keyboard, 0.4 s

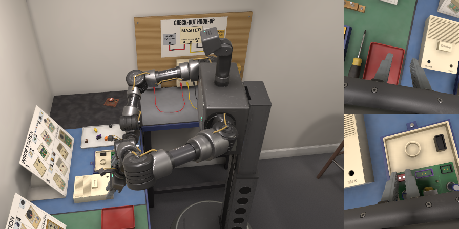R -307 1342 1253, -54 84 -8, -13 0 99, 15. L -277 1227 967, -47 88 -6, -13 0 99, 36. Base. Camera 1382, 0 63 78, 100 0 0

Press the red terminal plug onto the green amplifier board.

R> f4 x15
